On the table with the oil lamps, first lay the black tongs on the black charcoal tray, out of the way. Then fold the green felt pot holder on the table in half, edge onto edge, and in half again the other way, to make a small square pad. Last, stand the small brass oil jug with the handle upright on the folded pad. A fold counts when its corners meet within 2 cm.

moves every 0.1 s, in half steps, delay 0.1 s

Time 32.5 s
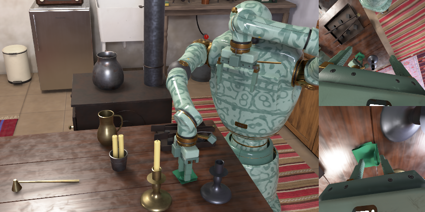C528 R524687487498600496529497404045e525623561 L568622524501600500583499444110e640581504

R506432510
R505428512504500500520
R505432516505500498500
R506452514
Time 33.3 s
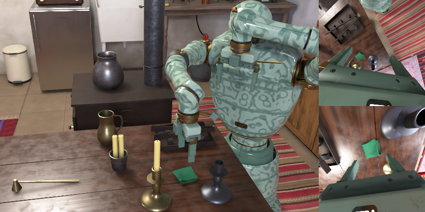C528 R525669491500600499528499404080e523614563 L568622524501600500583499444110e640581504

hold
R485486519
R467470542501500503504
R451456560
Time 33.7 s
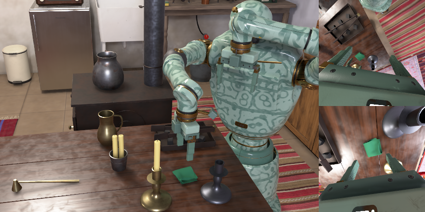C528 R523667493500600499528500404080e521613564 L568623524501600500583499444110e640581504

R444450568
R434452570499500502500
R427458570499500502504
R420468567
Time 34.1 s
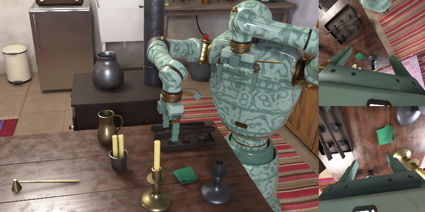C528 R510658507498600499528499404088e505605577 L568622524501600500583499444110e640581504

R413480563502500501503
R409490558
R406496555501500503500e457510557
R404498554e463508553
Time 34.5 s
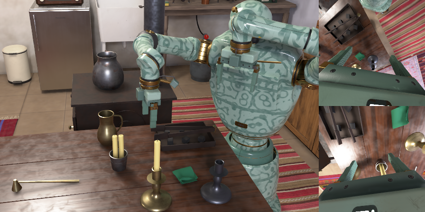C528 R491654521498600499528499404091e493603592 L568622524501600500583499444110e640581504

R404500554501500503504e467516550
R405500552
R407500553501500503500
R411500550
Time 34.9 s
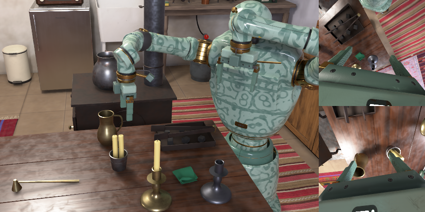C528 R467654534497600499529500404095e485605605 L568622524501600500583499444110e640581504

R417500547498500504505
R432500539
R450500531
R474500516501500503500
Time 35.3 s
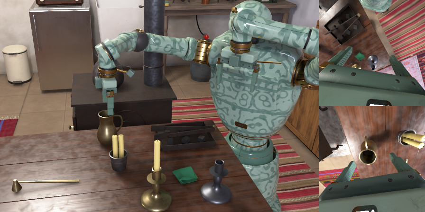C528 R453654542496600498529499404100e483608610 L568622524501600500583499444110e640581504

R495500506
hold
hold
hold
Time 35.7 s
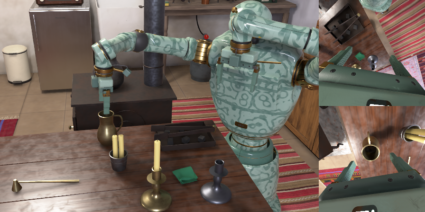C528 R450654543495600499529500404100e483608610 L568622524501600500583499444110e640581504

hold
hold
R504498500
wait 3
R505524503500500500497
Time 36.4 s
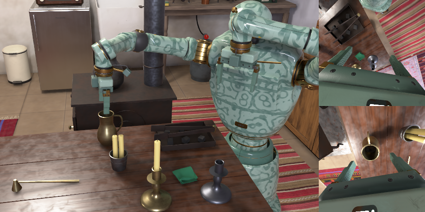C528 R450653543495600499529500404100e483608610 L568622524501600500583499444110e640581504

R506548505
R504560505
R505558503
R505548503
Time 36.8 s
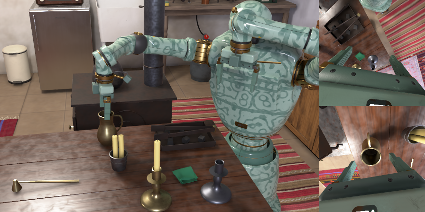C528 R451662543495600499529500404097e481612611 L568622524501600500583499444110e640581504

R504534502
R504518502500502500497
hold
hold
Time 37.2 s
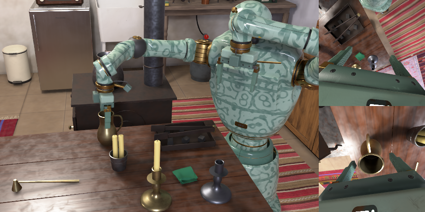C528 R451670544495600499528500404094e481616612 L568622524501600500583499444110e640581504

R504500502499500502493
hold
R504500500500500500493
hold
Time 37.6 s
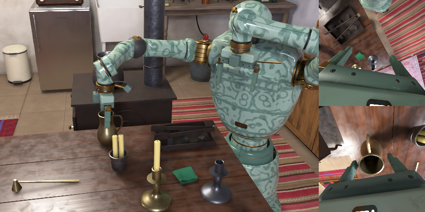C528 R451670544495600499528500404087e480616613 L568622524501600500583499444110e640581504

R504500502500500500493
R504500502
R505500503500500500493
hold
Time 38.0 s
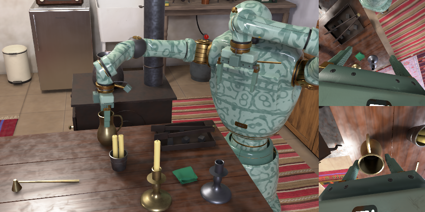C528 R451670544495600499528500404073e481616612 L568622524501600500583499444110e640581504

R504500502500500500493
hold
R504498500500500500493
hold
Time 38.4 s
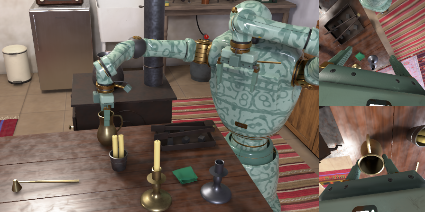C528 R451670544495600499528500404060e480616612 L568622524501600500583499444110e640581504

R504498500500500500493
hold
hold
hold
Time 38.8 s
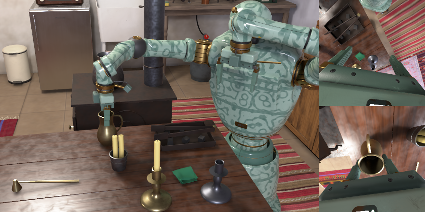C528 R451670544495600499528500404059e481616612 L568622524501600500583499444110e640581504

hold
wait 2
R506478501
R513460498
R534450486
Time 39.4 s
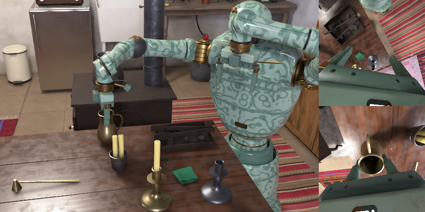C528 R451667544495600499528500404059e481615612 L568623524501600500583499444110e640581504

R554454474
R573466464
R585480458
R588488456e517486464
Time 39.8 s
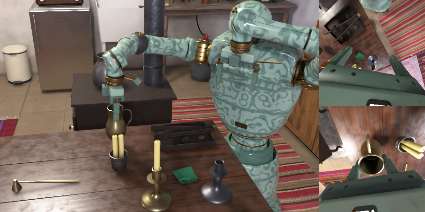C528 R463660537495600499528500404059e483610609 L568622524501600500583499444110e640581504

R589492454e520486461
R590494452
R588494451
R587498450
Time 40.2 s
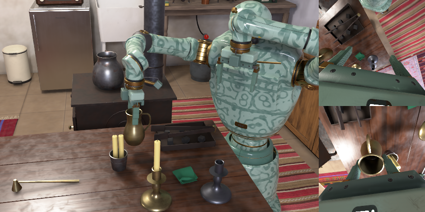C528 R483658525495600499528500404059e489605598 L568622524501600500583499444110e640581504

R584498447
R583498444
R581498440
R579500440
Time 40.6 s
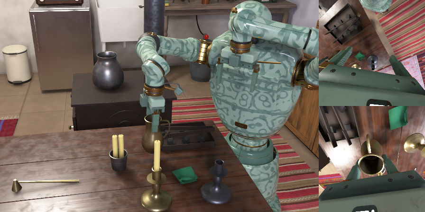C528 R500658512495600499528500404059e498604584 L568622524501600500583499444110e640581504

R577500439
R575502438
R575504438
R570514444
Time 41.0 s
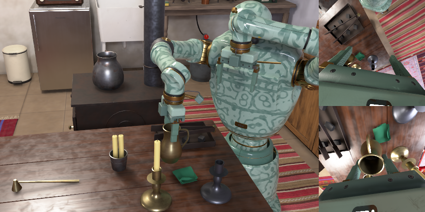C528 R516659498495600499528500404059e513606570 L568622524501600500583499444110e640581504

R559524452
R539534468
R522538484
R507530495
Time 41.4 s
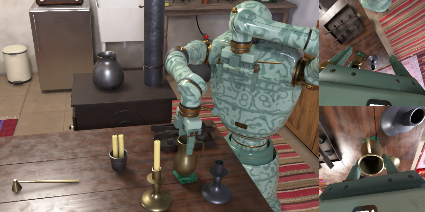C528 R524666490495600498528500404059e523612563 L568622524501600500583499444110e640581504

R503518499
R502508501
R502504501500500500536
hold
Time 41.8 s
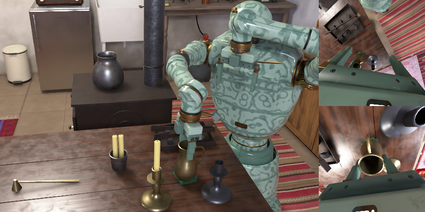C528 R525668490495600498528500404068e524614563 L568622524501600500583499444110e640581504

hold
hold
hold
hold
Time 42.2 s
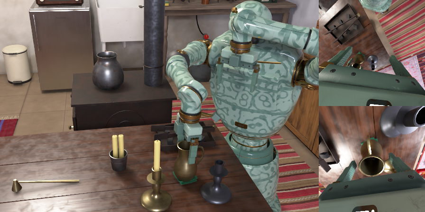C528 R525669490495600498528500404095e524614563 L568622524501600500583499444110e640581504

hold
hold
R501502503
hold
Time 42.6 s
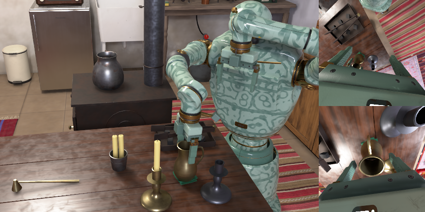C528 R524669490495600498528500404095e524614563 L568622524501600500583499444110e640581504

R502502501
hold
hold
hold
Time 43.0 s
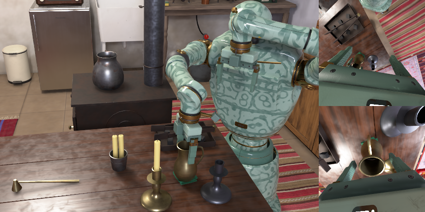C528 R524669490495600498528500404095e523614563 L568622524501600500583499444110e640581504

hold
hold
hold
hold
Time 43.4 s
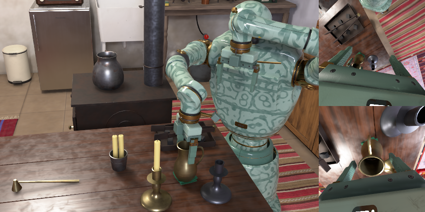C528 R524669490495600498528500404095e523614563 L568622524501600500583499444110e640581504

hold
R504472502
R506440505
R509422525
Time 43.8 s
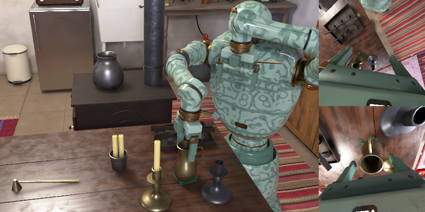C528 R524665490495600498528500404095e524613563 L568623524501600500583499444110e640581504

R514424548e455442535
R515446575e430440556
R516472594
R516488594
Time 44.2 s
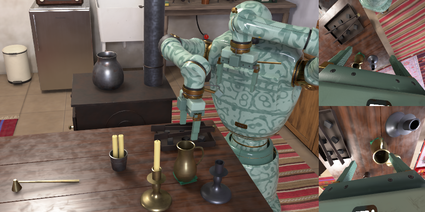C528 R527651502494600498528499404095e516601571 L568622524501600500583499444110e640582504

R514494577503500499500
R511498544
hold
hold
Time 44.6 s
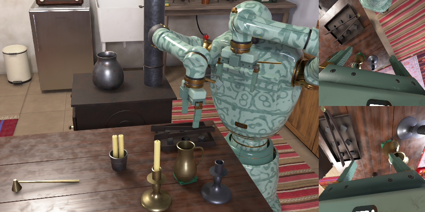C528 R529650515495600498528499404095e506594582 L568622524501600500583499444110e640582504

hold
hold
hold
hold
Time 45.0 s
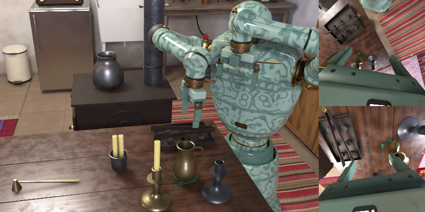C528 R529650515495600499528500404095e506595581 L568622524501600500583499444110e640581504

hold
hold
hold
hold
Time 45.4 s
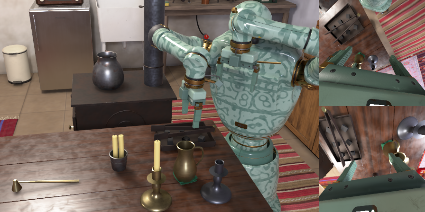C528 R529650515495600499528500404095e506595581 L568622524501600500583499444110e640581504

hold
hold
hold
hold
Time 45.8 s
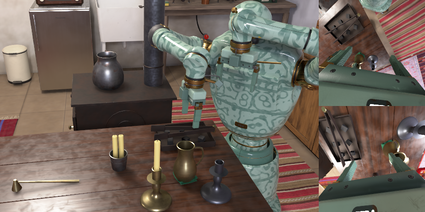C528 R529650515495600499528500404095e506595581 L568622524501600500583499444110e640581504

hold
hold
hold
hold
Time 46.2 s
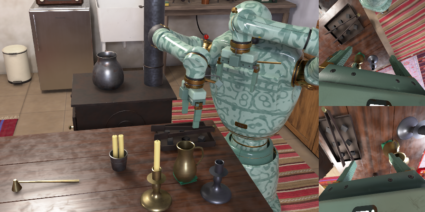C528 R529650515495600499528500404095e506595581 L568622524501600500583499444110e640581504

hold
hold
hold
hold
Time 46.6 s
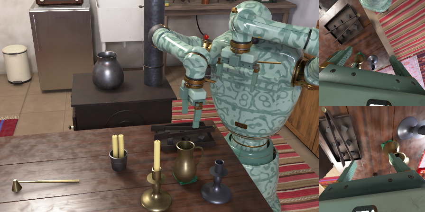C528 R529650515495600499528500404095e506595581 L568622524501600500583499444110e640581504

hold
hold
hold
hold
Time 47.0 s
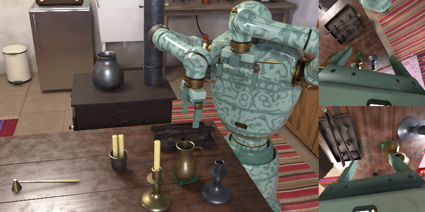C528 R529650515495600499528500404095e506595581 L568622524501600500583499444110e640581504

hold
hold
hold
hold
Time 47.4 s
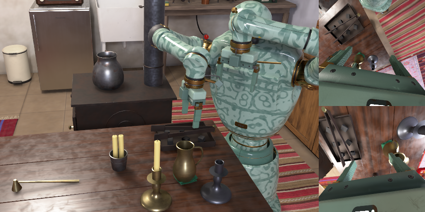C528 R529650515495600499528500404095e506595581 L568622524501600500583499444110e640581504

hold
hold
hold
hold
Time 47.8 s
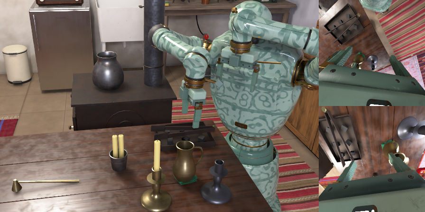C528 R529650515495600499528500404095e506595581 L568622524501600500583499444110e640581504

hold
hold
hold
hold
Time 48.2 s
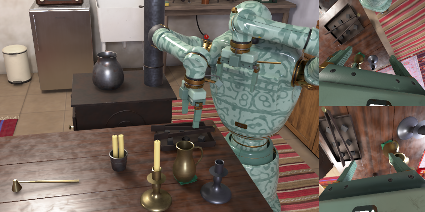C528 R529650515495600499528500404095e506595581 L568622524501600500583499444110e640581504

hold
hold
hold
hold
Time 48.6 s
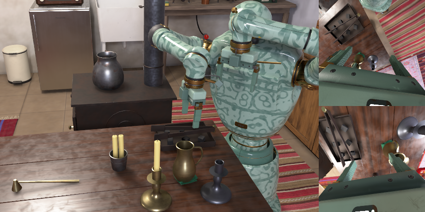C528 R529650515495600499528500404095e506595581 L568622524501600500583499444110e640581504

hold
hold
hold
hold
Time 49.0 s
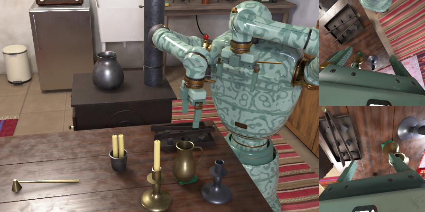C528 R529650515495600499528500404095e506595581 L568622524501600500583499444110e640581504

hold
hold
hold
hold
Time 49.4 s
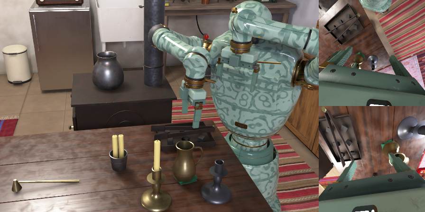C528 R529650515495600499528500404095e506595581 L568622524501600500583499444110e640581504

hold
hold
hold
hold
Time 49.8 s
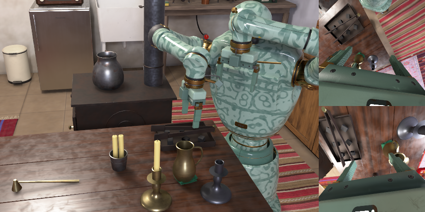C528 R529650515495600499528500404095e506595581 L568622524501600500583499444110e640581504

hold
hold
hold
hold
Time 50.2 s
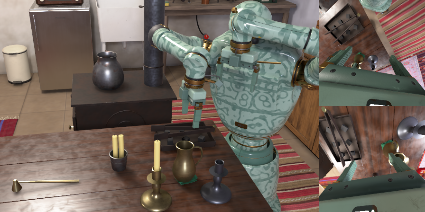C528 R529650515495600499528500404095e506595581 L568622524501600500583499444110e640581504

hold
hold
hold
hold
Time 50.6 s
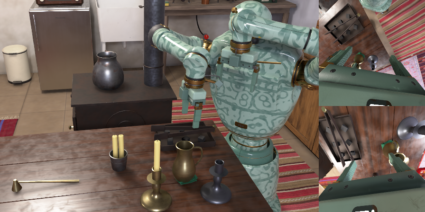C528 R529650515495600499528500404095e506595581 L568622524501600500583499444110e640581504

hold
hold
hold
hold
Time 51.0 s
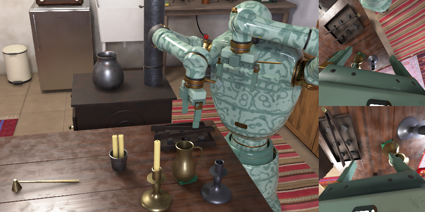C528 R529650515495600499528500404095e506595581 L568622524501600500583499444110e640581504

hold
hold
hold
hold
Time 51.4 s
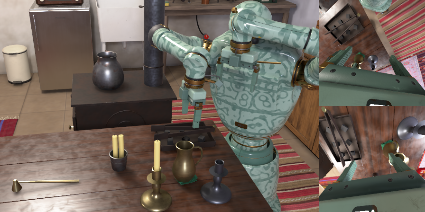C528 R529650515495600499528500404095e506595581 L568622524501600500583499444110e640581504

hold
hold
hold
hold
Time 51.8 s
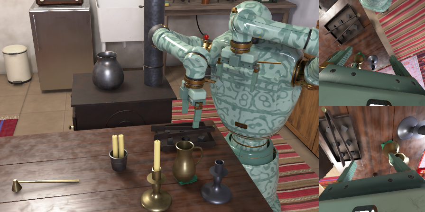C528 R529650515495600499528500404095e506595581 L568622524501600500583499444110e640581504

hold
hold
hold
hold
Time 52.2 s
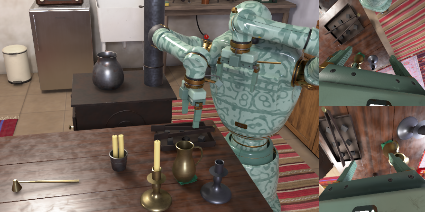C528 R529650515495600499528500404095e506595581 L568622524501600500583499444110e640581504

hold
hold
hold
hold
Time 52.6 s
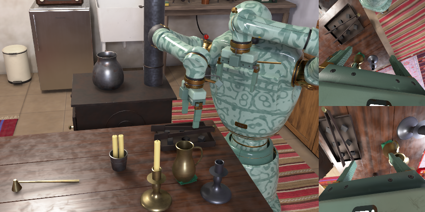C528 R529650515495600499528500404095e506595581 L568622524501600500583499444110e640581504

hold
hold
hold
hold
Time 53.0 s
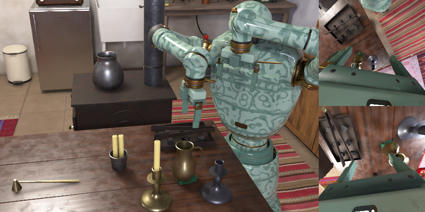C528 R529650515495600499528500404095e506595581 L568622524501600500583499444110e640581504

hold
hold
hold
hold
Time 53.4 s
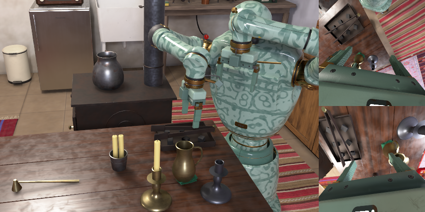C528 R529650515495600499528500404095e506595581 L568622524501600500583499444110e640581504

hold
hold
hold
hold
